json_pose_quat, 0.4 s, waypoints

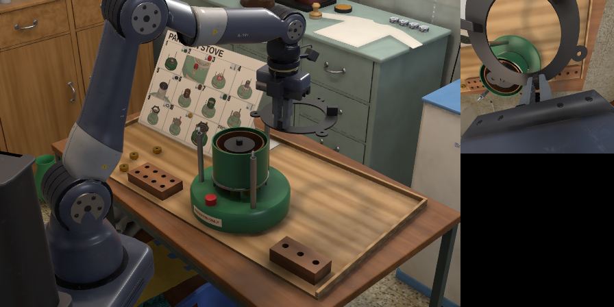R 429 -310 278, 0 0 -100, -27 -96 0, 11. Base. Camera -803 -616 946, 81 28 -51, 32 -95 -2
{"arm": {"position": [0.429, -0.310, 0.278], "rotation": [0.001, 0.991, -0.137, 0.000], "gripper": 0.011}, "base": [0.000, 0.000, 0.000]}

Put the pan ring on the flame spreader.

{"arm": {"position": [0.394, -0.196, 0.288], "rotation": [0.000, 0.980, -0.200, 0.004], "gripper": 0.000}}
